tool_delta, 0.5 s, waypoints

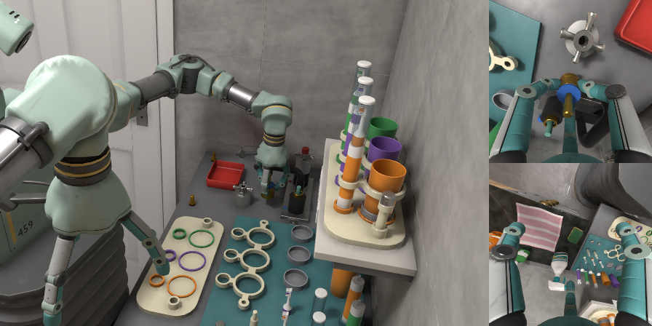R -159 444 434, 0 100 0, 37 0 93, 142, tips 0 -82 147, 71 41 147, -71 41 147. L 120 771 1109, 0 100 0, -64 0 77, 27, tips 0 20 146, 19 -13 147, -17 -11 145. Base. Camera 841, 3 53 85, 100 -7 0

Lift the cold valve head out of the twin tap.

R500500500500500500500 L503502538500500500503t500502500i501499500m498499500 B500500500
